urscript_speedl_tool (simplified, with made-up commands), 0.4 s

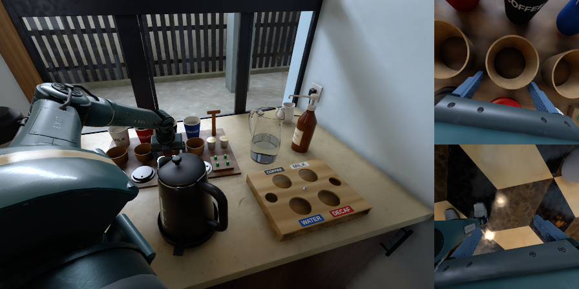R 301 934 -289, 1 100 -1, 73 -1 -68, 110. L -189 537 642, -4 96 28, 99 0 15, 96. Base. Head 44 37. Camera 1421, 0 59 80, 100 0 0

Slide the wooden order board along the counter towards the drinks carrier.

right: speedl(in_tool([0.000, 0.000, 0.000, 0.00, 0.00, 0.00]), a=5)
right: rq_move(0)
left: speedl(in_tool([-0.042, 0.012, -0.007, 0.00, 0.00, 0.00]), a=5)
left: rq_move(32)
set_base([0.000, 0.000, 0.000])
set_head([0.00, 0.00])
